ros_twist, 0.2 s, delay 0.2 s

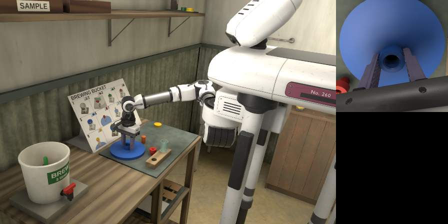R 711 -82 37, -1 1 -100, 100 4 -1, 39. Base. Camera -4 817 722, 45 -80 -39, -85 -51 8

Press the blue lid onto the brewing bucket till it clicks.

twist: {linear: {x: 0.010, y: 0.128, z: 0.186}, angular: {x: 0.00, y: 0.00, z: 0.00}}
gripper: {position: 0.029}
cmd_vel: {linear: {x: 0.000, y: 0.000}, angular: {z: 0.00}}
